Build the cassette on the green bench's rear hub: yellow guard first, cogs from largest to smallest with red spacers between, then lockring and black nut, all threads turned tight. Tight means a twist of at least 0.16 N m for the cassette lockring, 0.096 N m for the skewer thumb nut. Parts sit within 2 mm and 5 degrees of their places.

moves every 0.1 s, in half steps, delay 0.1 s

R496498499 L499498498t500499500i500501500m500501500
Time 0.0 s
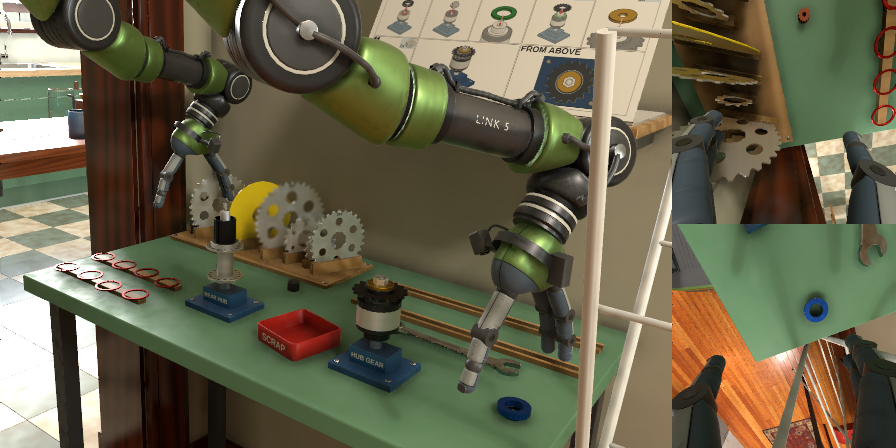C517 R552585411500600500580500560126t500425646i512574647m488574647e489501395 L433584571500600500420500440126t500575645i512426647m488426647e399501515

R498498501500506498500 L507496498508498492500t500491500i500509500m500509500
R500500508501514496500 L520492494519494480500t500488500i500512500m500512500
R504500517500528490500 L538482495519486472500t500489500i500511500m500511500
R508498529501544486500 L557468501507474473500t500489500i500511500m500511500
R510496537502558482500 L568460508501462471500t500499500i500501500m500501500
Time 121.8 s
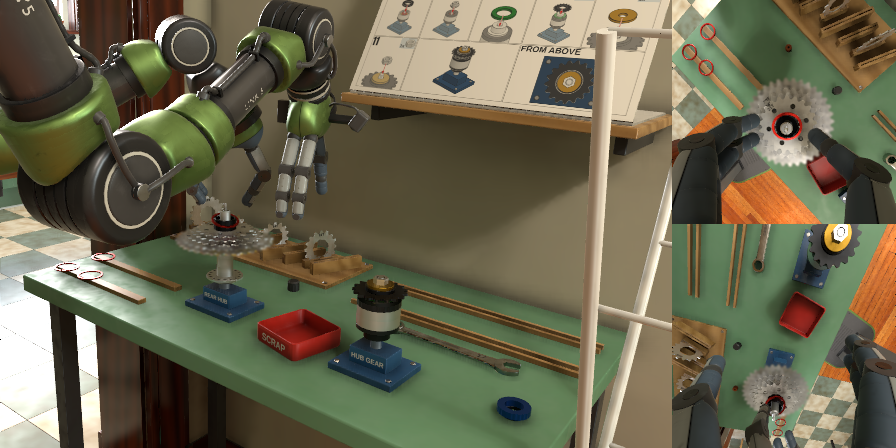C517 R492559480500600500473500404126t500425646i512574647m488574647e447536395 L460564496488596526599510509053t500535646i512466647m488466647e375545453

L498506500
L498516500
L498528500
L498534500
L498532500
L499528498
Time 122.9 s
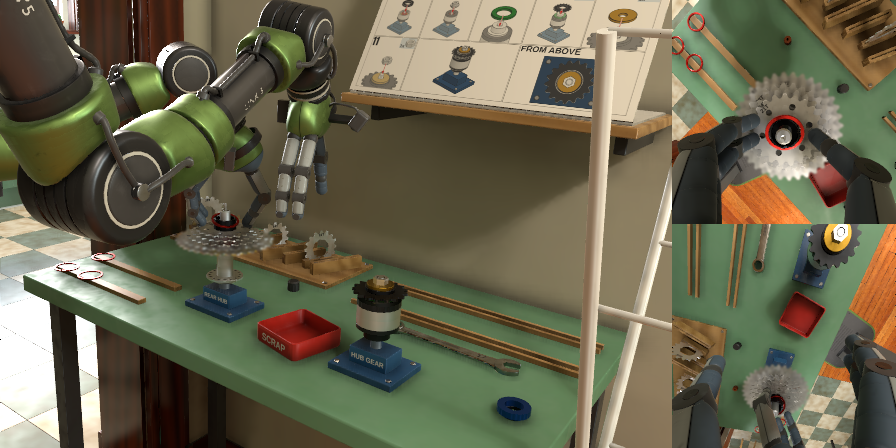C517 R492559480500600500473500404126t500425646i512574647m488574647e447536395 L460572497488596526599510509053t500535646i512466647m488466647e373545452

Lt500496500i500505500m500505500
Lt500495500
Lt500495500i500506500m500505500
Lt500495500i500506500m500506500
Lt500495500i500506500m500506500
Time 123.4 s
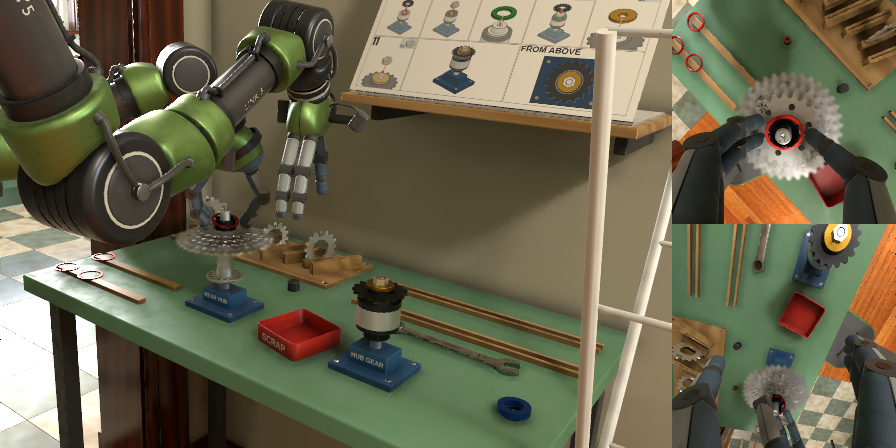C517 R492559480500600500473500404126t500425646i512574647m488574647e447536395 L460572497488596526599510509043t500531646i512471647m488471647e373545452

Lt500495500i500506500m500506500
Lt500500499i500506500m500506500
Lt500498499i500502499m500502499
Lt500494498i500504498m500504498
Lt500491498i500505498m500504498
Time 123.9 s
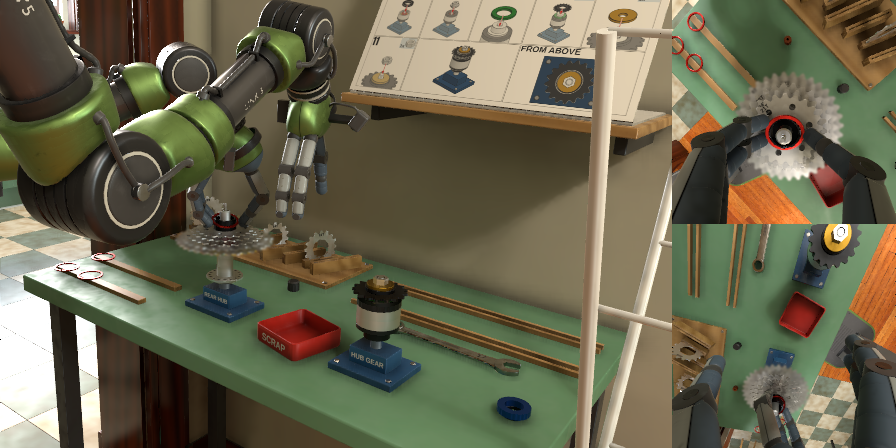C517 R492559480500600500473500404126t500425646i512574647m488574647e447536395 L460572497488596526599510509037t500530645i512476647m488476647e372545452

L499498498498500500500
L498496500495500497500
L496494499489498495500t500493499m500505499
L496492501480498491500
L495488503472498487500
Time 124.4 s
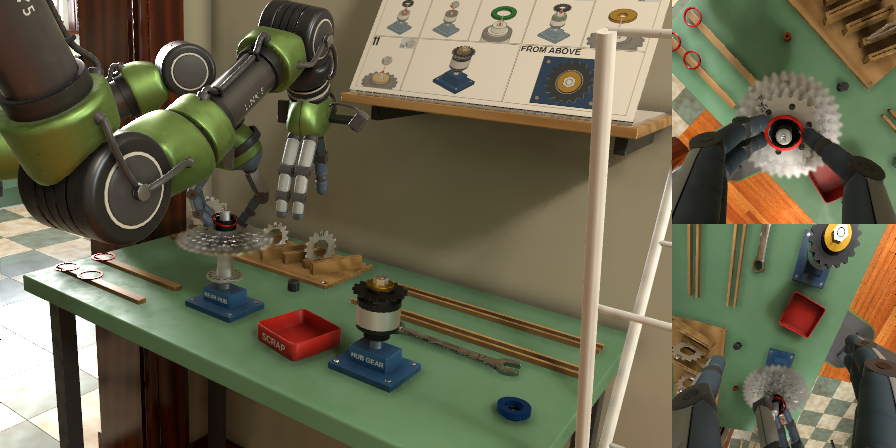C517 R492559480500600500473500404126t500425646i512574647m488574647e447536395 L460572497490597522599509509036t500528645i512476647m488476646e372545452

L495486505471498485500
L495486503473498485500
L497488503478500489500
L498492501483500492500
hold
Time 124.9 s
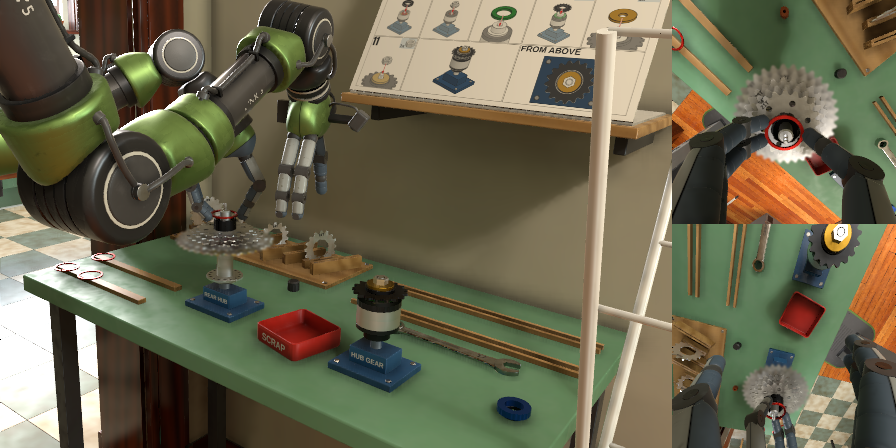C517 R492559480500600500473500404126t500425646i512574647m488574647e447536395 L460570497499600503600501509036t500528645i512476647m488476646e372545454

hold
hold
hold
L501502496
L501506496500500502500
L501512496
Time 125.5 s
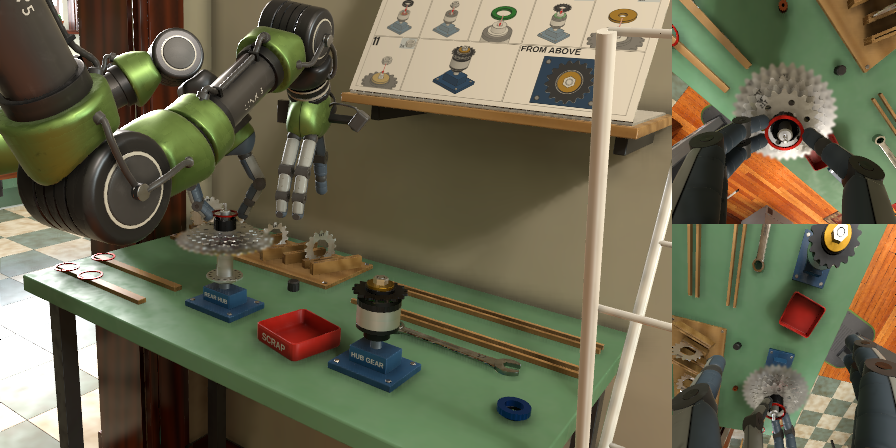C517 R492559480500600500473500404126t500425646i512574647m488574647e447536395 L460570497500600500600500509036t500528645i512476647m488476646e372545455

L500514498
L499514498
L499510498
L499506498
Lt500494499i500503499m500504499
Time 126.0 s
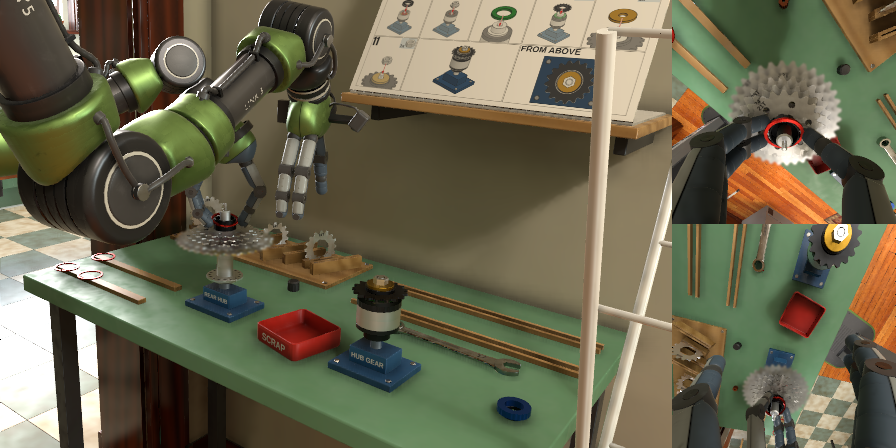C517 R492559480500600500473500404126t500425646i512574647m488574647e447536395 L460573497499600500600501509035t500528645i512477646m488476646e372545454

Lt500495499i500501500
hold
hold
L498498500495500497500
L498498500489500493500
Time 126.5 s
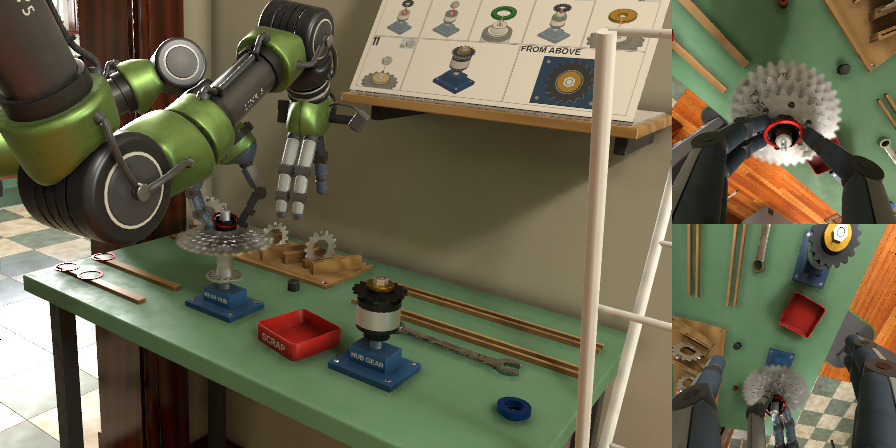C517 R492559480500600500473500404126t500425646i512574647m488574647e447536395 L460573497500600500600500509035t500528645i512478646m488475647e372545454

L498496501481500491500
L495496503480500491500
L495496503478500489500
L498496501478500489500
L498498501480500491500t500494499
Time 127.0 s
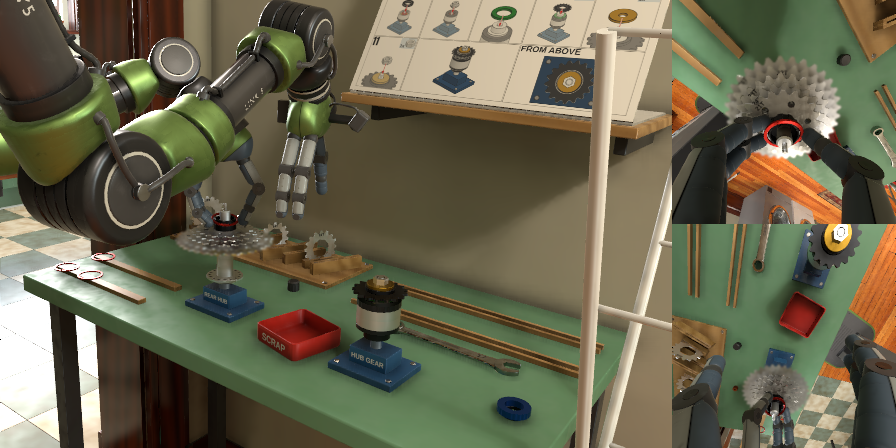C517 R492559480500600500473500404126t500425646i512574647m488574647e447536395 L460573497506599486599495510035t500528645i512478646m488475647e372545455

L498500501485500492500t500495499
L498502500487500493500
L498502500489500495500
L498504500491500496500t500494499m500505499
L499506498t500493498
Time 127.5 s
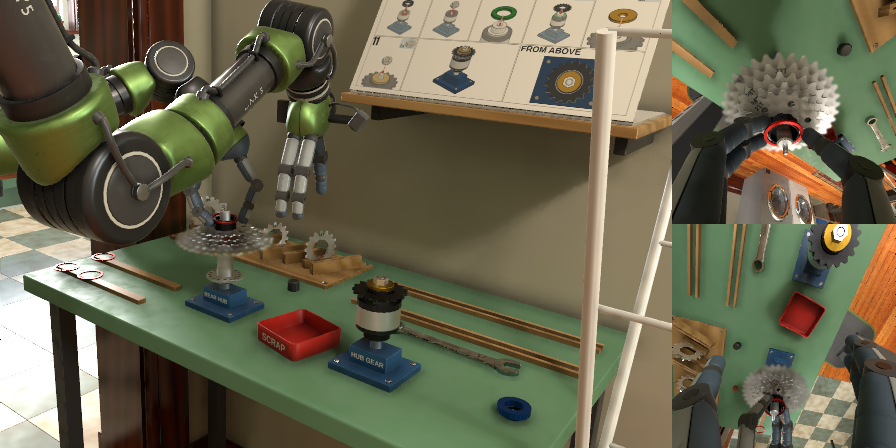C517 R492559480500600500473500404126t500425646i512574647m488574647e447536395 L460572498511596475599491510034t500528645i512478646m488475647e372545457

L499506498497500497500i500501500m500506498
hold
hold
Lm500506499
hold
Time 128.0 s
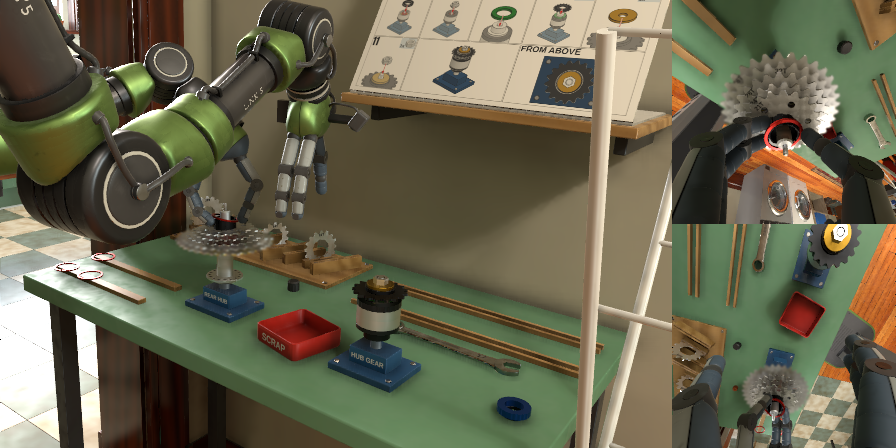C517 R492559480500600500473500404126t500425646i512574647m488574647e447536395 L460572498513596473599490511033t500527645i512478645m488477646e372545457

Lt500496499m500500501
Lt500497500i500503500m500502500
L499500496t500496499i500504500
L499498496t500498499i500502500
L499498496t500499500i500500501m500499500
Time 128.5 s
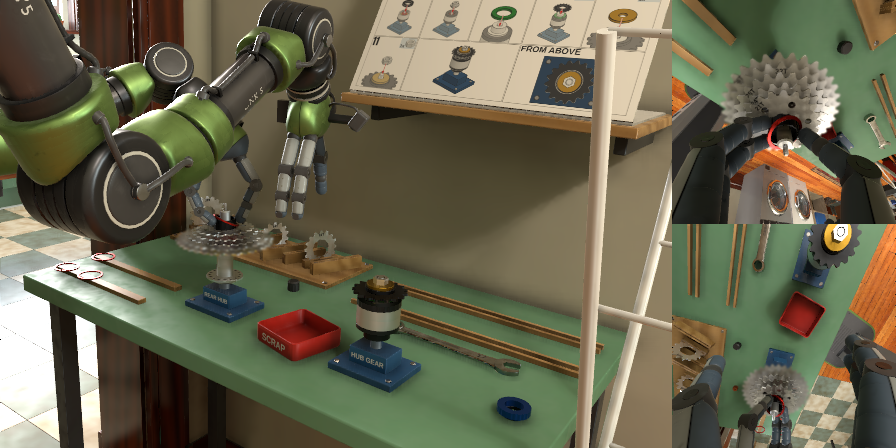C517 R492559480500600500473500404126t500425646i512574647m488574647e447536395 L460572498513596473599490511028t500524644i512478645m488480646e372545457

L499498498500500500500t500501500i500498500m500498500
Lt500503500i500497500m500497500
Lt500504500i500495500m500496500
Lt500507500i500492500m500491500
Lt500507501i500488501m500489501
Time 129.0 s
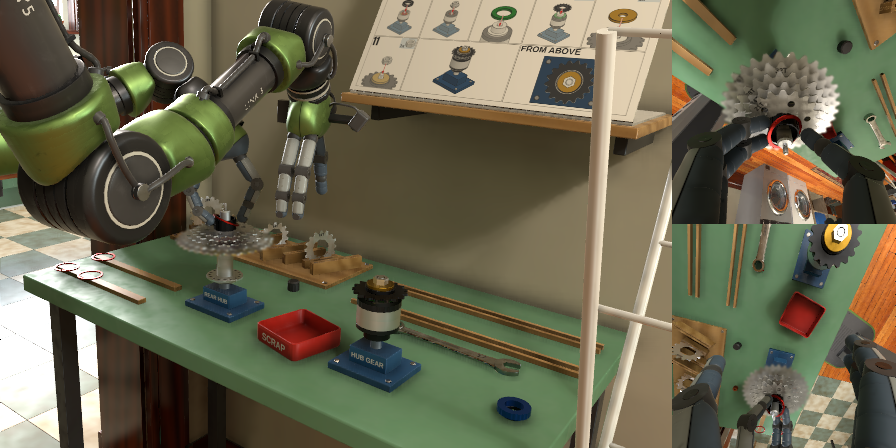C517 R492559480500600500473500404126t500425646i512574647m488574647e447536395 L460572498513596473599490511035t500528644i512475645m488476646e372545457

L499500498t500506501i500487501
Lt500504501i500489501m500495500
Li500491501
hold
L499498498t500501500i500496501
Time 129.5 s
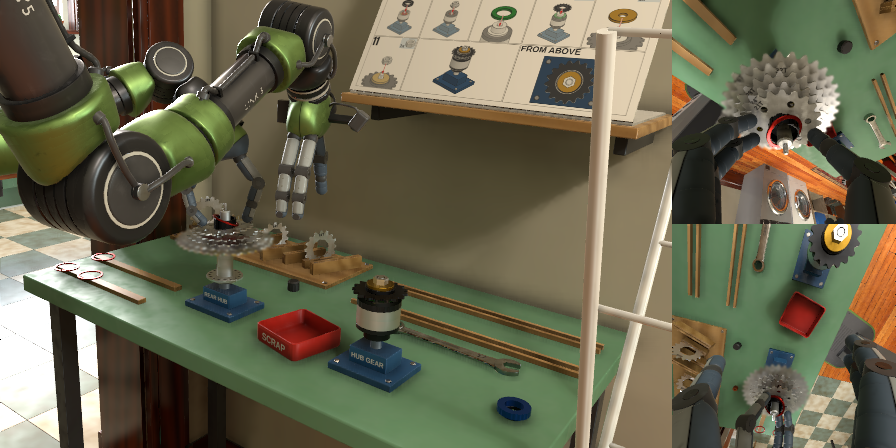C517 R492559480500600500473500404126t500425646i512574647m488574647e447536395 L460572498513596473599490511054t500535646i512462646m488466646e372545457

L499494498i500498501
L499486498i500500501
L499478498504504501500i500501500
L501472496512512503500i500503500
L501470494521524505500i500504500
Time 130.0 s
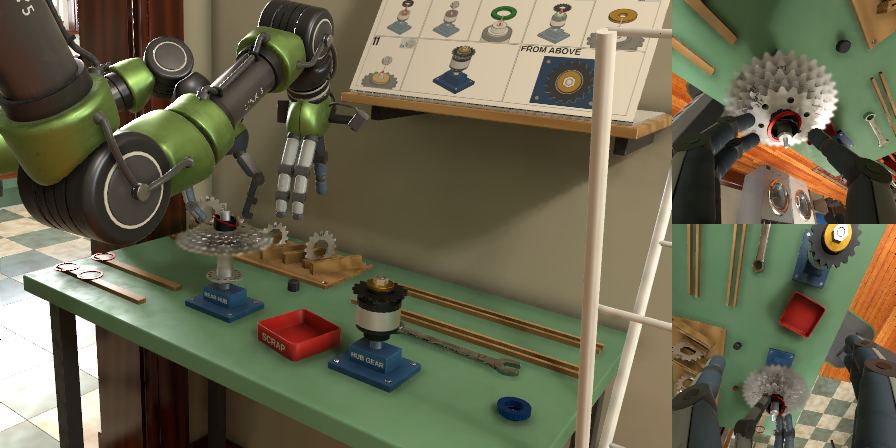C517 R492559480500600500473500404126t500425646i512574647m488574647e447536395 L460570498512596474599490509055t500536646i512461647m488466646e372545457

L501472494529532507500i500504500
L501474494533536508500
L501478494531534509500
L499482494525528508500
L499488496518520504500
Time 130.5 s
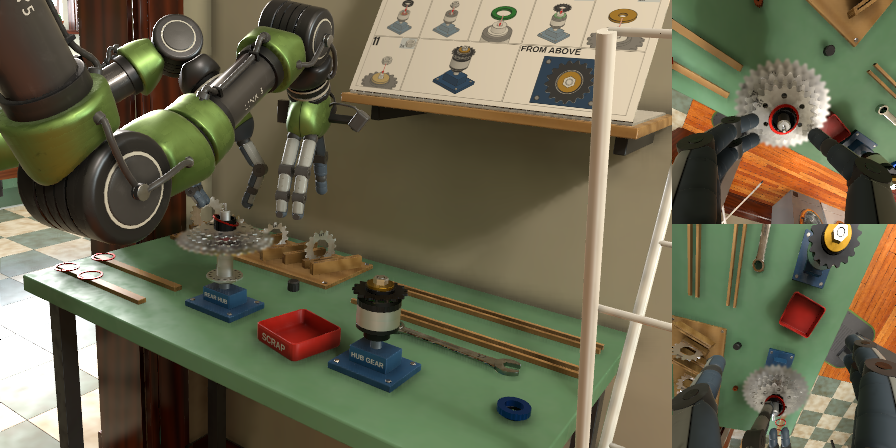C517 R492559480500600500473500404126t500425646i512574647m488574647e447536395 L460565497502600493599497485053t500536646i512465647m488466646e375544458

L499492498512512503500
L499496498506506501500
hold
L499498498
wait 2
L500500498499508504500t500499500i500502499m500501500
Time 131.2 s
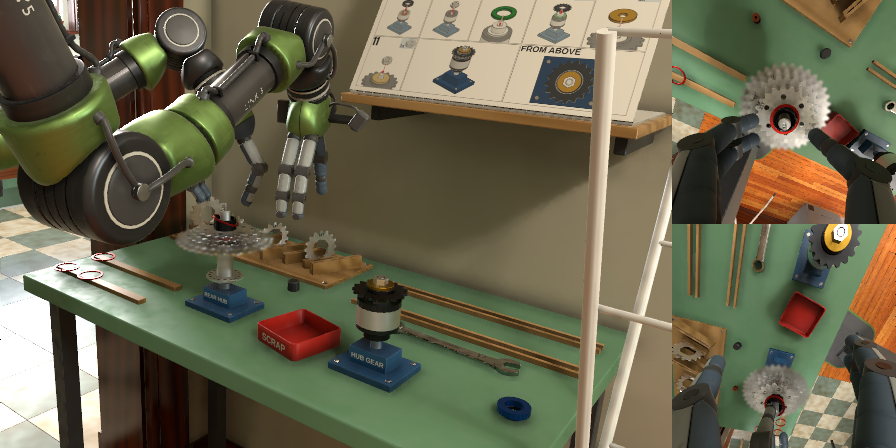C517 R492559480500600500473500404126t500425646i512574647m488574647e447536395 L460564497500600500597500477053t500536646i512465647m488466646e377544458

L500504498496518507500t500495499i500504499m500503500
L502508500492534515500t500498500i500502500m500501500
L504512501489546522500t500495500i500504500m500504500
L505514503486554525500t500501500i500500501m500500501
L506514501485556527500m500499500
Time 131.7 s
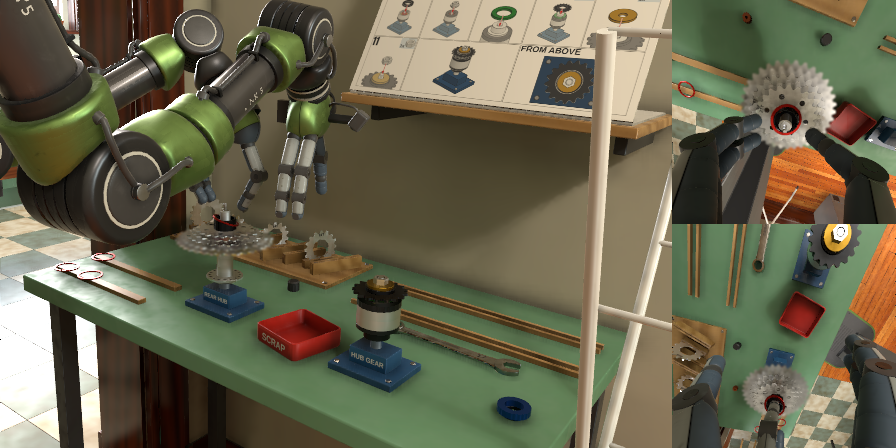C517 R492559480500600500473500404126t500425646i512574647m488574647e447536395 L460565497492600497592506461048t500532645i512468647m488468646e382542462

L504512501486552523500t500502500i500499500m500499500
L502512499489542520500
L500516498492528515500
L499520498495514511500
L499520498496506507500
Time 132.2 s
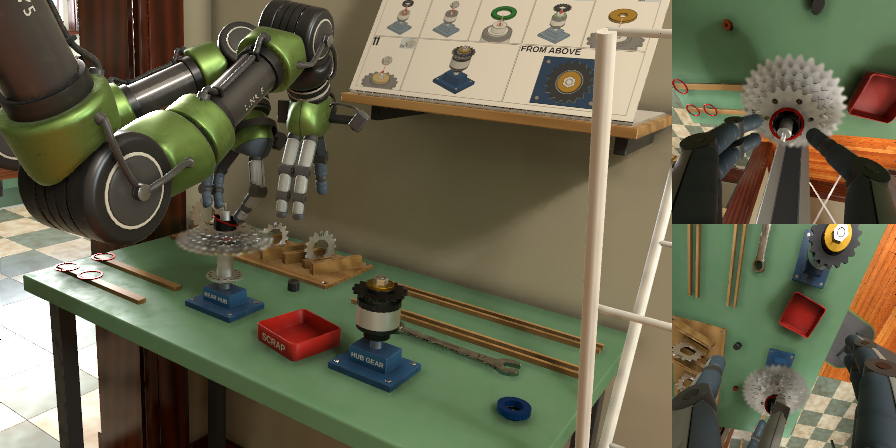C517 R492559480500600500473500404126t500425646i512574647m488574647e447536395 L461569498473596493570515430049t500533645i512468647m488468647e393537469

L500516498
L500512498
Lt500496500i500504500m500504500
L499504498t500495500i500505500m500505500
Li500505500m500505500
